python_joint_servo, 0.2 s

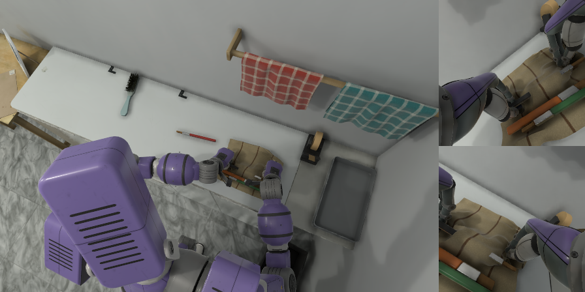R joints 26 26 -22 105 16 -65 31, 474 -161 811, 0 14 -99, 100 -1 0, 0, tips 15 45 124, 23 52 126, 4 46 124, -13 46 121. L joints 61 24 -78 102 10 -77 74, 452 5 819, 1 0 -100, -100 7 -1, 4, tips 15 -37 124, 20 -57 126, 3 -56 126, -13 -49 122. Torso joints 484. Base. Camera 144 -190 1965, 30 21 -93, 39 -92 -8
right.servo_j([0.456, 0.451, -0.388, 1.832, 0.274, -1.129, 0.547])
right.gripper.move(0.000)
right.move_thumb(0.015, 0.045, 0.124)
right.move_index(0.023, 0.052, 0.126)
right.move_middle(0.004, 0.046, 0.124)
right.move_ring(-0.013, 0.046, 0.121)
left.servo_j([1.059, 0.425, -1.360, 1.782, 0.175, -1.347, 1.284])
left.gripper.move(0.004)
left.move_thumb(0.015, -0.037, 0.124)
left.move_index(0.020, -0.057, 0.126)
left.move_middle(0.003, -0.056, 0.126)
left.move_ring(-0.013, -0.049, 0.122)
torso.move(0.484)
base.move(0.000, 0.000, 0.000)

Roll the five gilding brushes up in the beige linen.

right.servo_j([0.454, 0.450, -0.389, 1.824, 0.275, -1.124, 0.546])
right.move_thumb(0.017, 0.058, 0.119)
right.move_index(0.021, 0.041, 0.122)
right.move_middle(0.004, 0.045, 0.124)
right.move_ring(-0.013, 0.047, 0.121)
left.servo_j([1.058, 0.438, -1.356, 1.791, 0.179, -1.344, 1.281])
left.gripper.move(0.000)
left.move_thumb(0.017, -0.054, 0.118)
left.move_index(0.020, -0.046, 0.122)
left.move_middle(0.004, -0.049, 0.123)
left.move_ring(-0.013, -0.050, 0.122)
